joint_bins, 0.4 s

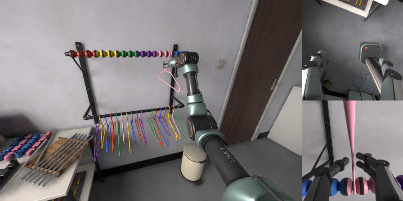R joints 79 31 68 17 -69 -93, 749 -539 571, 95 -26 -20, 26 96 1, 16, tips 0 -17 145, 12 16 147, -12 16 146. L joints 17 123 119 -53 90 -66, 349 400 353, 0 0 -100, 0 -100 0, 126, tips 0 75 145, 12 -74 147, -12 -74 147. Torso joints 595. Base. Head -30 23. Camera 133 -46 642, 80 -46 -39, -50 -87 0

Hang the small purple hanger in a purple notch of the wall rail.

117 137 159 135 108 138 33 128 128 128 128 128 128 128 128 128 128 128 128 128 128 128 255 128 128 128 128 128 128 128 128 128 128 128 128 128 128 128
